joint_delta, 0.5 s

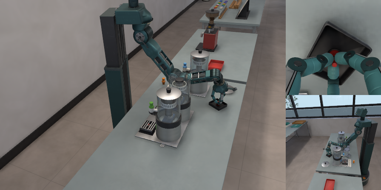R joints 12 32 77 32 -84 128, 589 -46 33, 0 0 -100, -72 -69 0, 4, tips 0 -9 152, 10 6 152, -10 6 152. Torso joints 611. Base. Camera 382 -1516 1008, -18 83 -54, 98 18 -5

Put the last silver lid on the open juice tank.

R500500500500500500514t500491500i506504500m494504500 B500500500
